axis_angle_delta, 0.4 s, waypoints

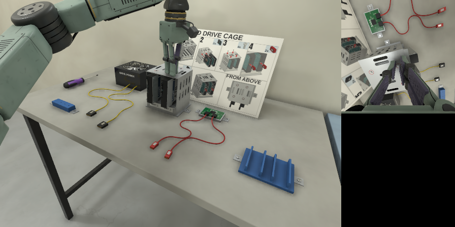R 787 -93 166, 0 1 -100, -93 37 0, 11. Base. Camera 202 -330 368, 80 32 -51, 40 -92 4

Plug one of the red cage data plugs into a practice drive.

position: -0.1 0.0 0.3; rotation: -0.51 0.08 -0.86 0.5; gripper: 1.2
base: -0.1 0.0 0.0
